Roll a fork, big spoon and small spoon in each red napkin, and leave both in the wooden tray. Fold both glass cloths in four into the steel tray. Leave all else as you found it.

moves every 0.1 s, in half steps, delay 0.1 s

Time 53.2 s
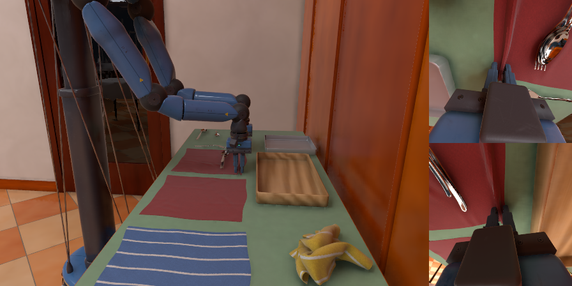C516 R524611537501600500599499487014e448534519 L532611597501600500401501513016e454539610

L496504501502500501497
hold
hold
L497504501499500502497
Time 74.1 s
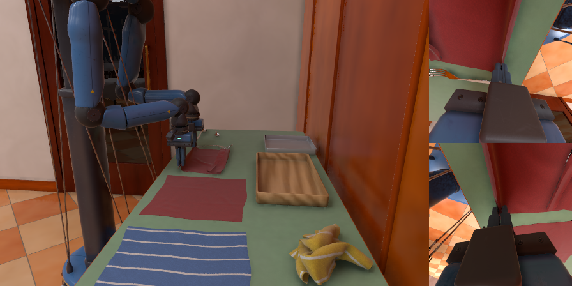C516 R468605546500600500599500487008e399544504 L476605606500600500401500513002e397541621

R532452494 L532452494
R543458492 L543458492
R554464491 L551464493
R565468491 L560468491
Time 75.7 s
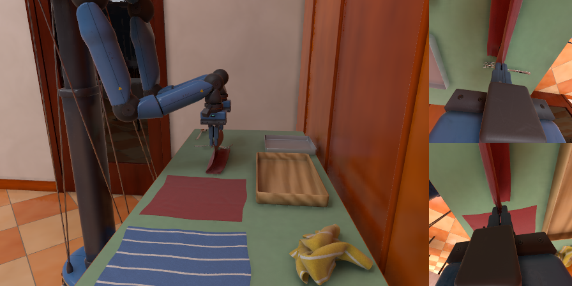C516 R500584540500600500599500487008e426543516 L507584601500600500401500513002e431544614

R522506497 L522506497
R549514494 L547514493
R569520490 L565522491
R576524488 L574526490
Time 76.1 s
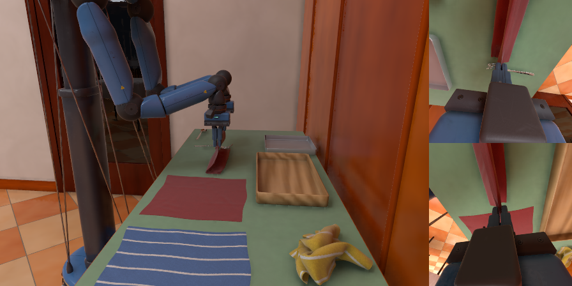C516 R507587540500600500599500487008e434540517 L514586600500600500401500513002e439543613

R572524489 L569526490
R561524490 L558526491
R545524492 L542526494
R534526495 L531526496
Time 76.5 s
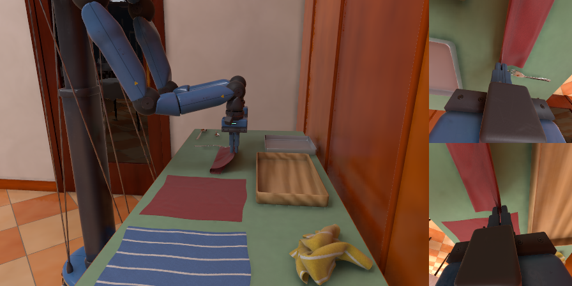C516 R522593537499600500599501487008e446536518 L529593598500600500401500513002e451540611

R529528497 L527528497
R527530497 L524530498
R522530497 L522530497
R520528497 L520528498
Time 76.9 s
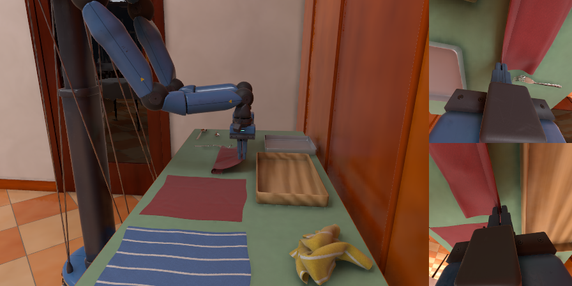C516 R528598537499600500599501487008e450533519 L534599597500600500401500513002e455538610

R516522497 L513522498
R511514498 L509516499
R504506499
L500502500
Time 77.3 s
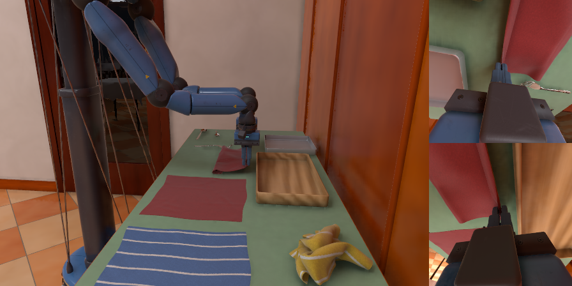C516 R532604536499600500599501487008e455531519 L538604597500600500401500513002e459537610

R500500500
hold
hold
R500502500 L504504499
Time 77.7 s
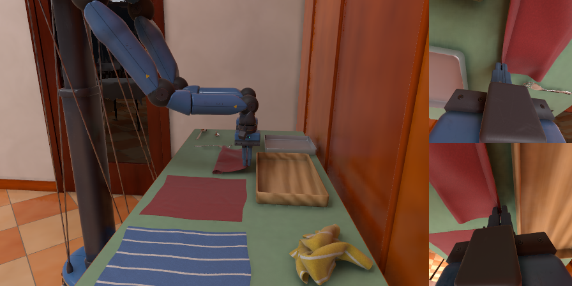C516 R532604536500600500599500487008e455530519 L538604597500600500401500513002e459537610

R501504498 L509508499
R503504499 L509508499
R502504501500500500505 L507506498500500500512
R497502501 L504504499
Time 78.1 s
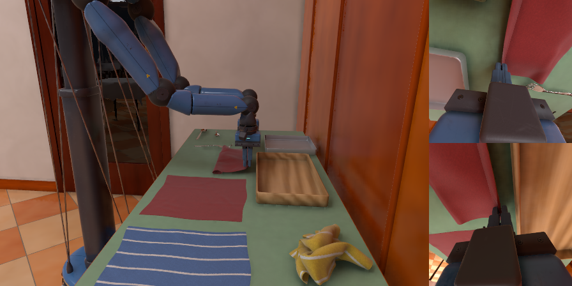C516 R532605536500600500599500487008e456530520 L539606597500600500401500513002e461536609

R496500501500500500519 L502500501500500500526
R494498500
R494498500
R496500501
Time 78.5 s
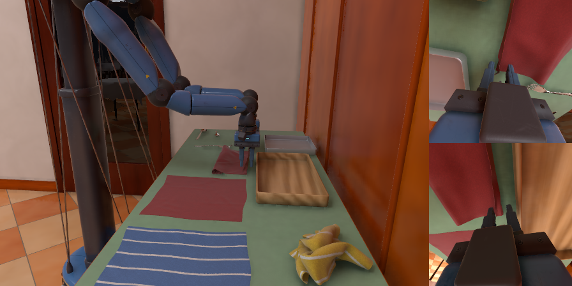C516 R531605536500600500599500487027e455531519 L540606597500600500401500513028e462536609

hold
hold
hold
R497482503500500500506 L496480499500500500509
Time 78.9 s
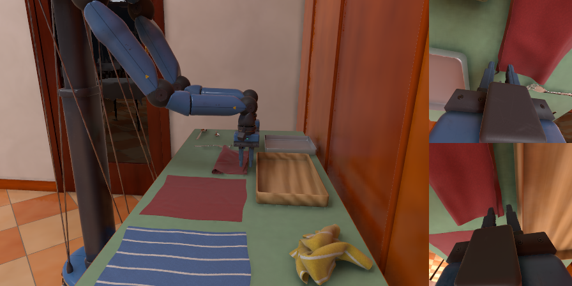C516 R531605536500600500599500487027e454531519 L540606597500600500401500513028e462536609

R494466504500500500514 L492462497500500500517
R489462507 L489458496
R487468508500500500521 L486464493500502500523
R483484513 L480480491
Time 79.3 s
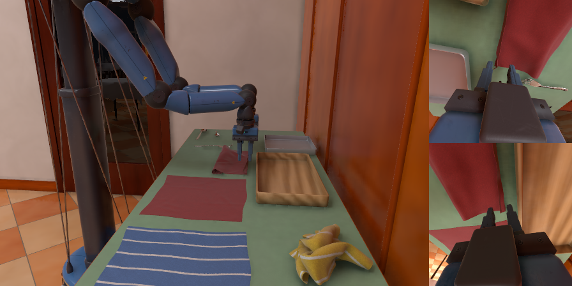C516 R529598537500600500599500487036e452532519 L538599596500600500401500513042e460537609

R476496521500500500511 L470496488499500502508
R465502528 L462502482
R459504532500500500507 L450502478500500500507
R455504537 L443502476
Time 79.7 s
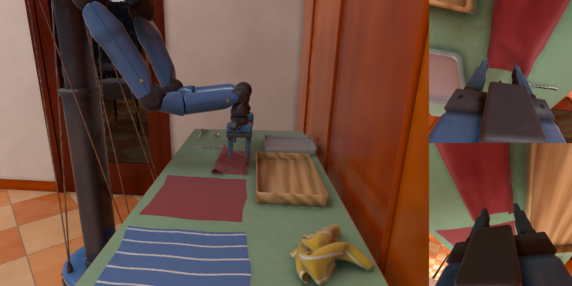C516 R523597543500600500599500487061e447535520 L531598592500600500401500513063e454539609

R453504539500500500507 L442502473500500500506
R453504537 L443504474
R458504534500500500508 L448504478500500500506
R467504529 L458502481
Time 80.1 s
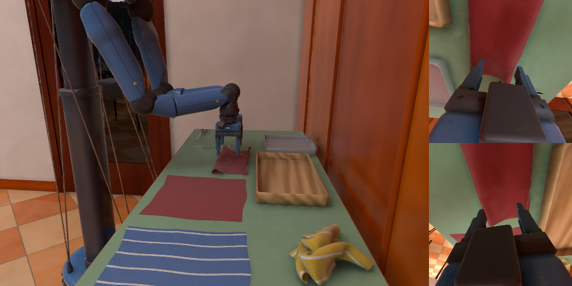C516 R513598551500600500599500487075e439538521 L518598587500600500401500513076e443542610

R476504521 L469502485
R488502511 L484502492
R495500502
hold
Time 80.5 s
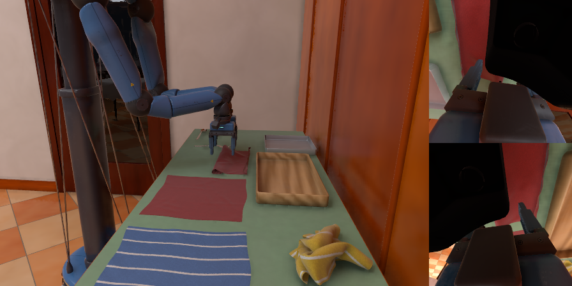C516 R508599555500600500599500487076e435539522 L512599584500600500401500513076e437543611

R500500500
R500502500
R500510500 L500508500
R499520502 L498520499500500500496
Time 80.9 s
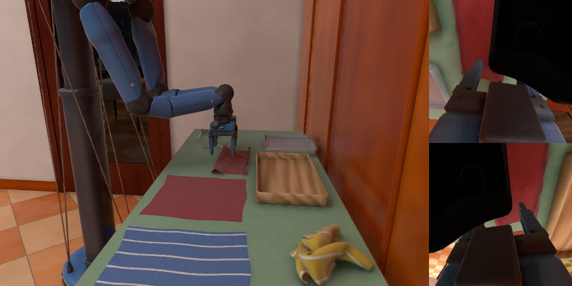C516 R508600555500600500599500487076e435539522 L512600584500600500401500513076e437543611

R497528501 L498528499
R498532499 L500532500
R498534499 L500534500
R500532500500500500495 L500532500500500500496
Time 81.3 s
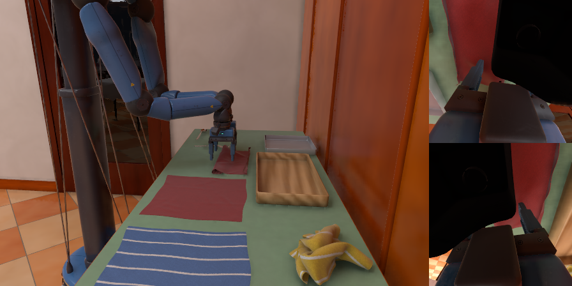C516 R508607555500600500599500487076e436539522 L512607584500600500401500513072e437543611

R498524499 L500524500
R498516499 L500516500
hold
R500502500
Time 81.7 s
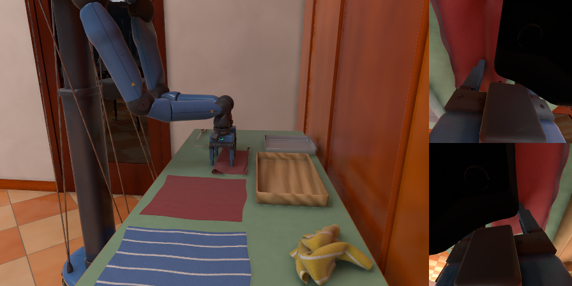C516 R508611555500600500599500487071e436539522 L512611584500600500401500513068e437543611

R500500500500500500495 L500500500500500500495
hold
R499498502500500500495 L500500500500500500495
hold
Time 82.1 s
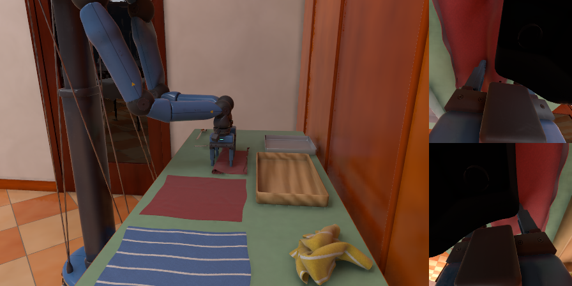C516 R508611555500600500599500487061e436539522 L512611584500600500401500513058e437543611

R500500500500500500497
R500500500500500500495 L498498499500500500495
R500500500500500500495
R500498500500500500495 L500500500500500500495
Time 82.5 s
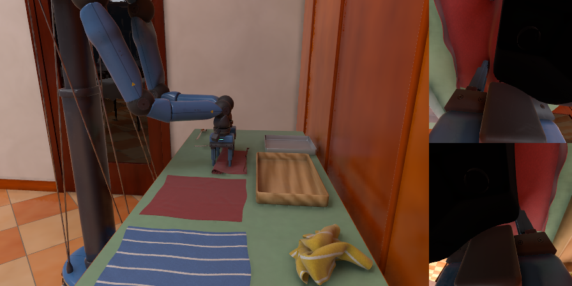C516 R508611555500600500599500487053e436539522 L512611584500600500401500513053e437543611

R500498500500500500495
R500500500500500500495 L500500500500500500497
hold
hold
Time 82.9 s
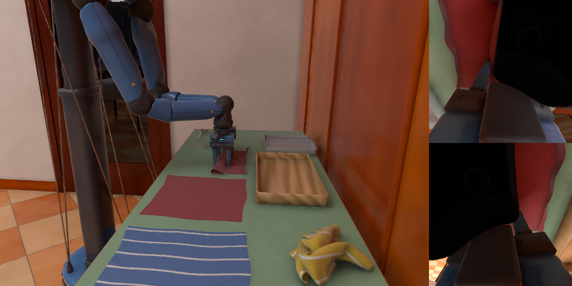C516 R508611555500600500599500487046e436539522 L512611584500600500401500513045e437543611

hold
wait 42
R500500500500500500495 L500498500500500500495
hold
L500500500
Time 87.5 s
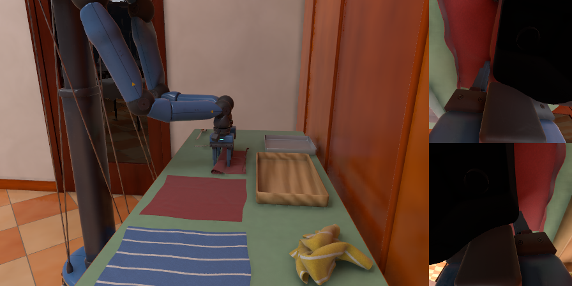C516 R508611555500600500599500487046e436539522 L512611584500600500401500513044e437543611

R500498500500500500495 L500500500500500500495
hold
R500500500500500500497 L498500499500500500495
hold
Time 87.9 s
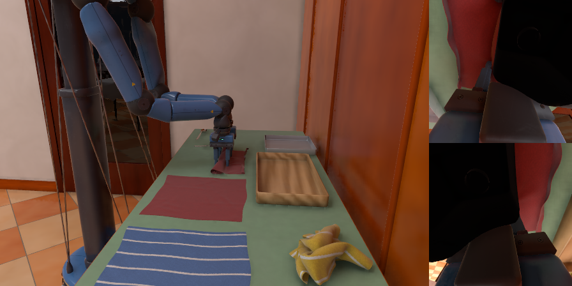C516 R508611555500600500599500487034e436539522 L512611584500600500401500513038e437543611

L500500500500500500495
R498500499500500500495
hold
R500500500500500500495
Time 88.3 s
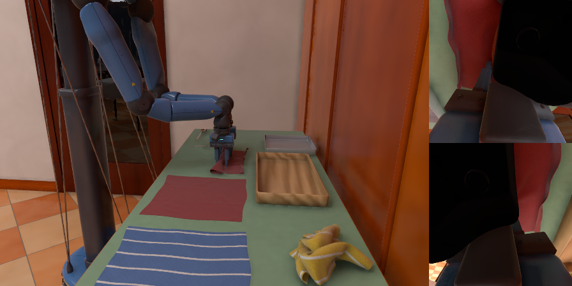C516 R508611555500600500599500487029e436539522 L512611584500600500401500513038e437543611

hold
R500500500500500500497
hold
hold
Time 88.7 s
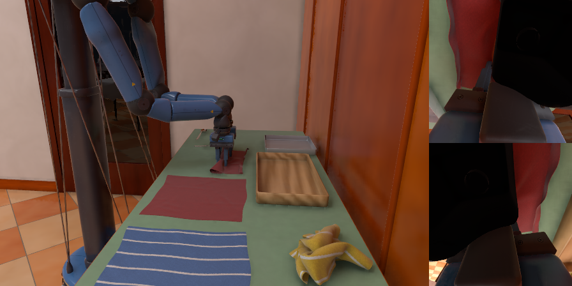C516 R508611555500600500599500487022e436539522 L512611584500600500401500513038e437543611

R498500499500500500495
L500500500500500500505
R498502499500500500495
L499504502500498500505
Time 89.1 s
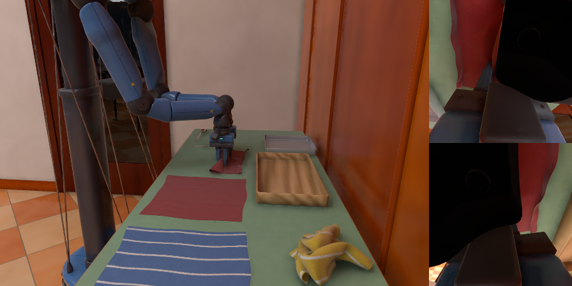C516 R508611555500600500599500487015e436539522 L512610584500600500401500513035e438543610

R500504500500500500496 L499502502500500500505
hold
R499504497500500500497 L500502500500500500505
R499504497500500500497 L500502500
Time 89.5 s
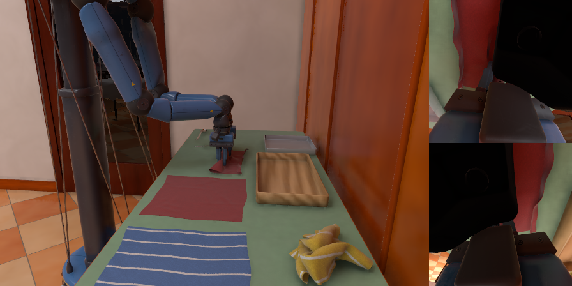C516 R508610555500600500599500487013e436539522 L512610584501600500401501513030e437543611

R498506499499500502497 L498504499499500502505
R498504499499500502505
L500504500501500503505
R498506499500500500505
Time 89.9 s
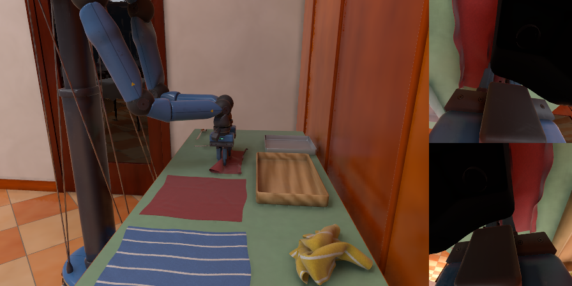C516 R508610555500600500599500487013e436539522 L512610584500600500401500513029e437543611

hold
R498506499500500500505 L500504500500500500500
hold
L500504500500500500505
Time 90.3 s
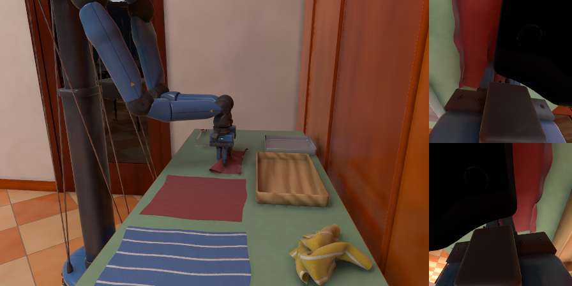C516 R508610555501600501599499487012e436539522 L512610584501600500401501513028e437543611

hold
hold
hold
R500498500498500495500 L500496500499500496500
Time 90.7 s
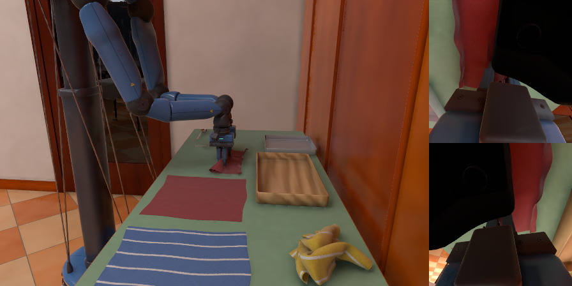C516 R508610555501600501599500487012e436539522 L512610584501600500401501513028e437543611

R503488499496500488500 L502486501498500487500
R503476499497500480505 L503476499498500480505
R503470499498498476500 L503470499498500476505
R503470499496498475500 L504470499497500473500
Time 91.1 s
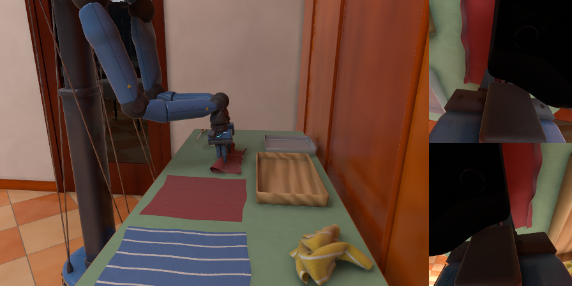C516 R509606555514599498598486486012e429541520 L513606584514599498402514513026e430544613

R504474499497498473505 L504476499497500473500
R504480499497498473500 L506482500497500473500
R507486498497500473500 L506486500497500471500
R509488499495500471505 L507486498496500469505
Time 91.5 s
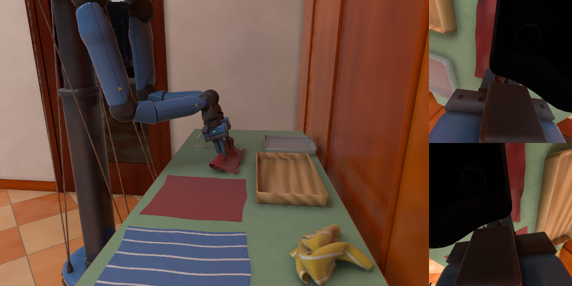C516 R510601554534594496593466487010e421543517 L514601584534594496407534512023e420545617

R506488500494498468500 L507486498496502469505
R504488499494498468505 L511484500495500466505
R506488500495498466500 L511484498494500464505
R507490498495496466500 L511486498494500462505
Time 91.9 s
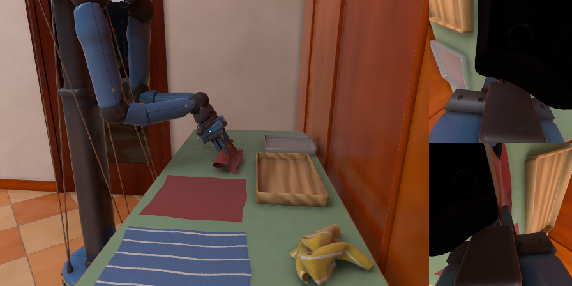C516 R512598554557582492581443487011e414544514 L515599584556583493418556511016e410544622

R507492498493496466500 L513486498494500462505
R507494498494498464500 L513488498494500462500
R509494499494498464500 L513488498494498462505
R509494499493498466500 L511488498494500462500
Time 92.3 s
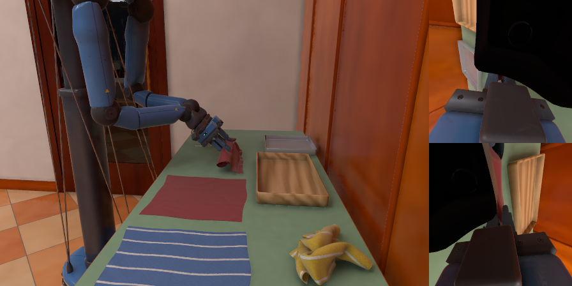C516 R515596554577563490562422490012e408545510 L518596584577563490437577508014e404542626

R510494497493498466500 L511488498496500463505
R507496498492498468500 L511490498495500466500
R505498498493498470500 L511490500496500469505
R507498498494498475500 L509490499497500471500
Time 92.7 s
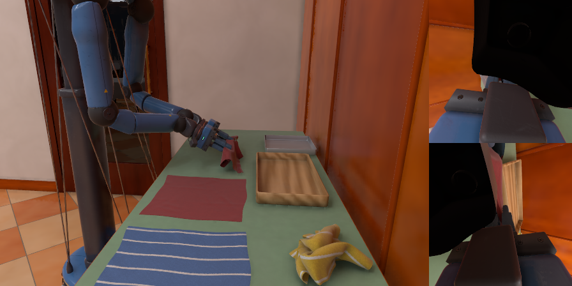C516 R517594554589543488543410493012e408545509 L520595583589544489456590506013e402542627

R507498498493500476500 L509492499497500473505
R507498498493500476500 L509492499494500475500
R507498498493500476500 L509492499494500475505
R507498498493500476500 L509490499497500473500
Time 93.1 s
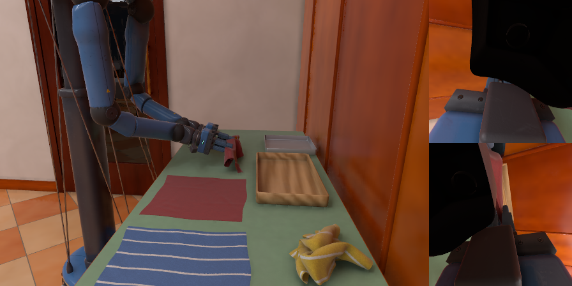C516 R519593553597522487522403496012e410545511 L522594583596523487477597503012e405542626

R505498498493500476500 L507490498496500475500
R505500498495500479500 L507490498497500478500
R505500498495500485500 L505492498498500482500
R503500497495500490500 L504492499496500486500
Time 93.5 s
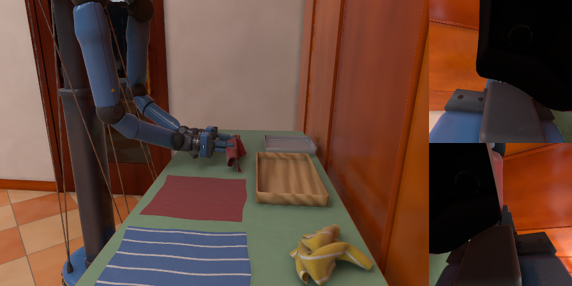C516 R520592553599506487506400498012e413544515 L524593583599508487493600501012e409543624

R503500499496500494500 L503494499499500491500
hold
hold
L498496499
hold
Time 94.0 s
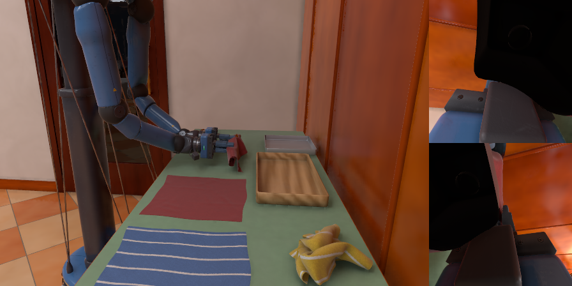C516 R520591553599503487503400498012e414544516 L524592583599504487496600501012e410544623

hold
L498496499498500499490
L498492499498500499512
L501488498
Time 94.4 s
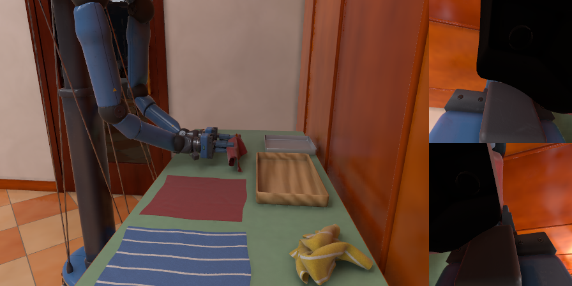C516 R520591553599503487503400498012e414544516 L524592583599504487496600501012e410543624

L501486498501502498524
L498486499
R499504497495500502505 L497486501499500497516
R499506496495502502500 L500488500
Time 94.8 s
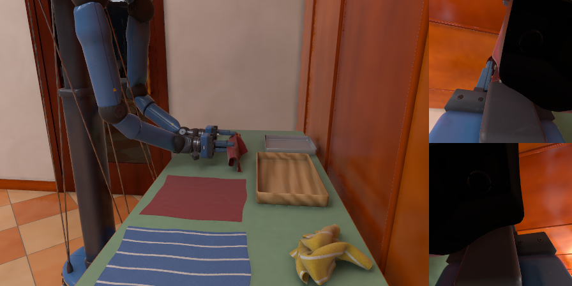C516 R520591554599503488502400497013e414544516 L524590582599504487496600501035e408543624

R501502498 L498494499
R502498501500500500505
R500498500501500498505
hold
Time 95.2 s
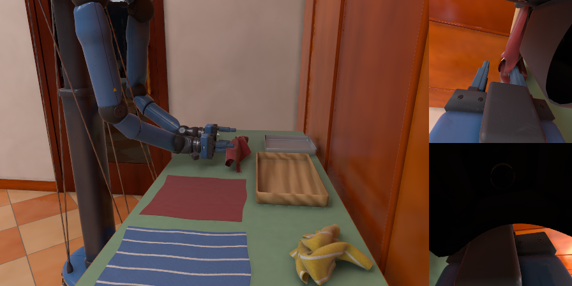C516 R520592553599504487504400500008e414544516 L524588582599503487497600501048e408543625

L500500500
R500498500500500500505
hold
hold
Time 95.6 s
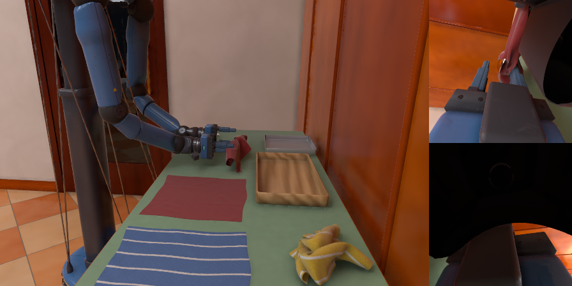C516 R520592553599504487504400500006e414544516 L524588583599503487497600501048e408543625

hold
hold
hold
hold
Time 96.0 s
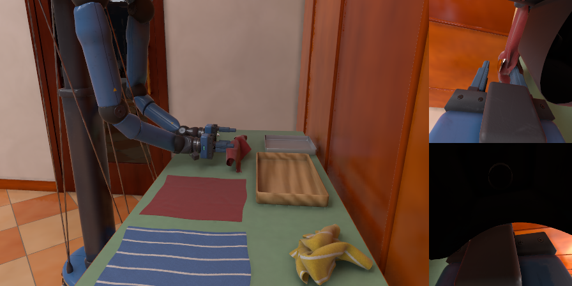C516 R520592553599504487504400500006e414544516 L524588583599503487497600501048e408543625

hold
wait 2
R496504501501500503500 L497506501501500504500
R493510502502500507500 L494512500501500509500
R491514501502500511500 L491518501500500511500
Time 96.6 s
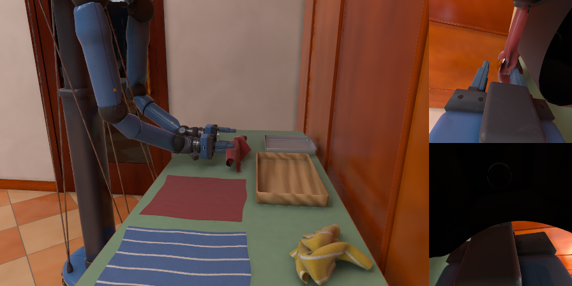C516 R519593553599506487506400499006e414544515 L523590583599507487493600501048e407543625

R489516500502500511500 L489520502500500511500
R489518500502500513500 L489520502502500513500
R489518502502500513500 L489520502504500514500
R489518502503500516500 L487520502503500516500
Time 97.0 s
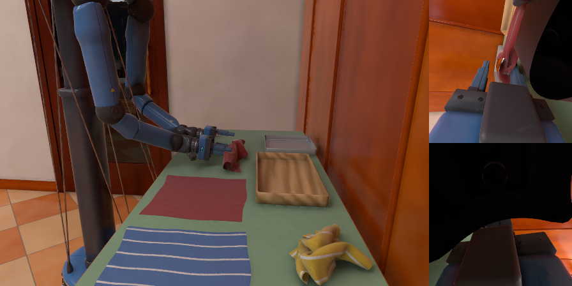C516 R517597553598515487515401498006e412544514 L521594583598515487485599502048e406543626

R487518502502500518500 L487518502502500518500
R484518503504498518500 L485516501502500520500
R482518502503498520500 L482516502503500520500
R482518502503500522500 L482518502503500520500
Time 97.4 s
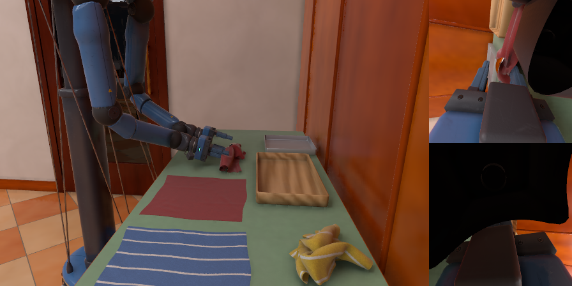C516 R514601554595529488529404496006e410545512 L518598583595529488471596504048e404542628

R482518502503500522500 L484516503503500522500
R484518503503500520500 L485514501503500520500
R487516502502500518500 L485514501502500518500
R489512500502500513500 L487512502501500515500
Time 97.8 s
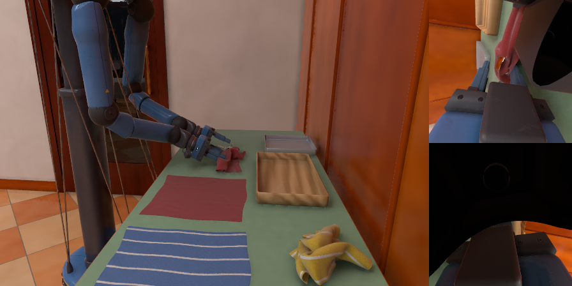C516 R510605554589544489544410494006e408545510 L514602584589544488457590506048e401541629

R491508501502500511500 L491508501500500511500
R494504500 L496504501500500506500
R498502499 L498500499501500503500
L500500500
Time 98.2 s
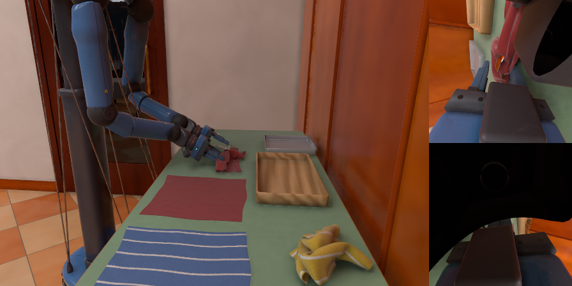C516 R509607555586550489549413493006e407545509 L513603584586550489450587506048e401541630

hold
hold
R504492499500500500528
R509484499 L498498499
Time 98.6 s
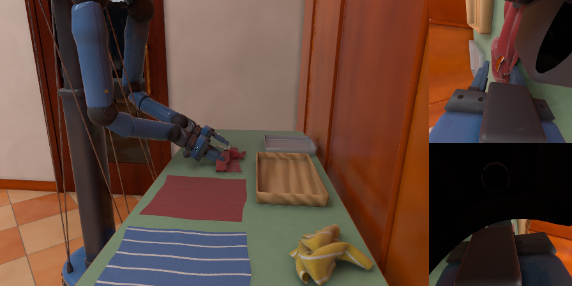C516 R509606555586550489549413493006e407545509 L513603584586550489450587507048e401541630

R496482499 L489494500
R480480502 L480492503
R473482503 L475488504
R475484504499500502513 L475484504
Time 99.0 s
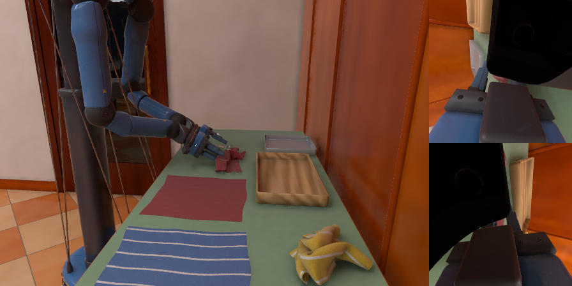C516 R507602555586550489549413493033e406545507 L510602584586550489450587507048e399540631

R485484501499500504500 L486486504501500504500
R494486500500500506505 L497488503501500509506
R499488497502500513500 L503488503502500513500
R500488494503502520505 L502488505502500520500
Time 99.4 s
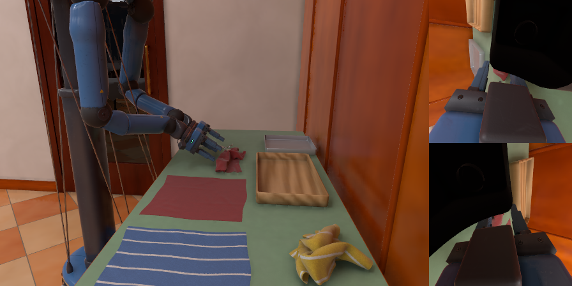C516 R504599555583555489555417493044e403545505 L507599585582556489445583507048e396539633

R500486494503502527500 L502488505504498525500
R499486496505500529506 L502488505505500529510
R499488496504500531500 L502488507503500533500
R498488493503500533505 L502488507505500534500
